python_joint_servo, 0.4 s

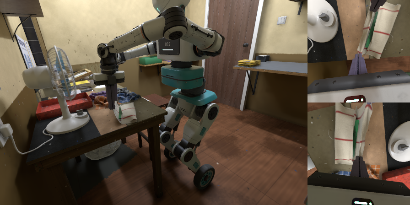R joints 76 26 -76 96 74 -99 -3, 483 -103 830, 7 -2 -100, 93 -36 8, 2. L joints 108 13 -117 74 111 -70 -34, 552 66 855, 8 -3 -100, -100 -4 -7, 2. Torso joints 281. Base. Camera 714 744 1134, -47 -79 -38, -84 53 -6
right.servo_j([1.335, 0.462, -1.320, 1.671, 1.294, -1.724, -0.046])
right.gripper.move(0.002)
left.servo_j([1.880, 0.230, -2.051, 1.293, 1.942, -1.216, -0.587])
left.gripper.move(0.002)
torso.move(0.281)
base.move(0.000, 0.000, 0.000)

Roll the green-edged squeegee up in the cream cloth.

right.servo_j([1.334, 0.460, -1.345, 1.794, 1.237, -1.746, 0.069])
right.gripper.move(0.003)
left.servo_j([1.933, 0.345, -2.058, 1.538, 1.835, -1.126, -0.681])
left.gripper.move(0.003)
